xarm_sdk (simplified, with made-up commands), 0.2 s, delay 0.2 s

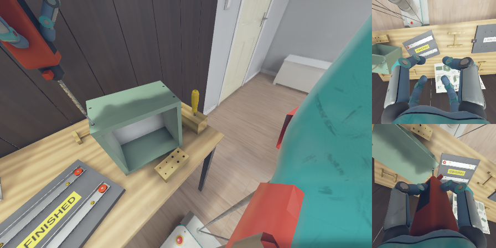R 443 -52 421, 3 4 -100, 31 95 4, 34, tips 0 -25 120, 24 0 120, 0 23 122, -24 0 122. L 342 292 521, -1 0 -100, -66 75 1, 48, tips 0 31 123, 31 0 123, 0 -30 123, -30 0 123. Base. Head -46 46. Camera 133 -58 461, 48 -50 -72, -72 -70 0
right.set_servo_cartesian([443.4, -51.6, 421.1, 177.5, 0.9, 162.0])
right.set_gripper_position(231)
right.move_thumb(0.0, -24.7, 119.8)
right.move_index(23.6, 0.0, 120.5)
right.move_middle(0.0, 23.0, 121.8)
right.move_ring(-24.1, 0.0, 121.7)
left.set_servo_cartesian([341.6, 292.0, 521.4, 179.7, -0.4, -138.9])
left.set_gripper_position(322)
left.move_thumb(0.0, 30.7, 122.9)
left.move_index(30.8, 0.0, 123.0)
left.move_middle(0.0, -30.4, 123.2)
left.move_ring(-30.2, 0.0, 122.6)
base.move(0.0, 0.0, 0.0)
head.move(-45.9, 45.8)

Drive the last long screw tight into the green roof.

right.set_servo_cartesian([443.2, -51.8, 405.9, 177.5, 0.9, 162.0])
right.set_gripper_position(131)
right.move_thumb(0.0, 16.0, 88.8)
right.move_index(-24.4, 0.0, 70.5)
right.move_middle(0.0, -25.9, 68.7)
right.move_ring(25.9, 0.0, 68.1)
left.move_thumb(0.0, 31.3, 122.9)
left.move_index(30.9, 0.0, 123.0)
left.move_middle(0.0, -31.1, 123.1)
left.move_ring(-31.3, 0.0, 122.7)
head.move(-45.8, 45.8)
